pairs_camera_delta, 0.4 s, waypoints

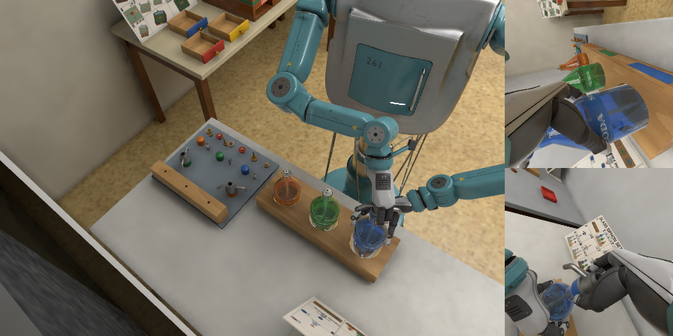R 330 113 968, 9 58 81, -6 81 -58, 34, tips 17 21 124, 23 71 125, 7 70 125. L 345 183 1075, -46 88 14, 77 48 -42, 88, tips 15 5 125, 21 -99 126, 5 -98 126. Base. Camera 1896, -9 -57 -82

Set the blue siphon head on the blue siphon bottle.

R: position x=+1 y=+6 z=+8 grip=-15 thumb thumb_x=+1 thumb_y=+26 thumb_z=-8 index index_x=-2 index_y=-14 index_z=-4 middle middle_x=-1 middle_y=-11 middle_z=-4 | L: position x=+0 y=+1 z=+0 rotation rx=-0.1 ry=+0.2 rz=-0.1 grip=-15 thumb thumb_x=-1 thumb_y=-24 thumb_z=+3 index index_x=+0 index_y=+12 index_z=+2 middle middle_x=+1 middle_y=+11 middle_z=+0 | base forward=+0 left=+0 turn_left=+0.0
